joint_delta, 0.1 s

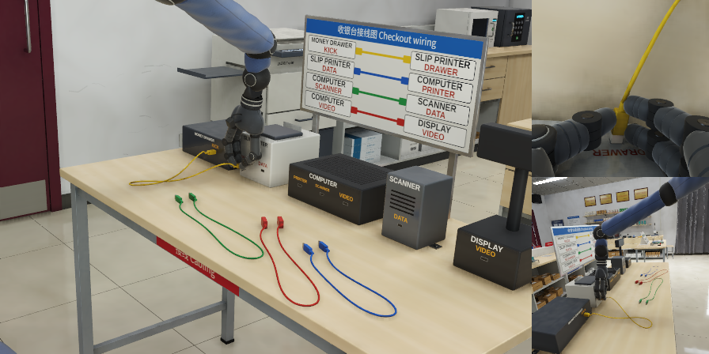R joints 68 64 -92 81 -61 6 17, 721 -570 858, 2 23 -97, 2 97 23, 7, tips 0 -15 175, 15 12 177, -15 15 178. Torso joints 890. Base. Camera -626 -1895 1426, 70 64 -31, 68 -73 4

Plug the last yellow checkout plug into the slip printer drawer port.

R500497500494500500499493t500517493i500487494m500485494 B500500500
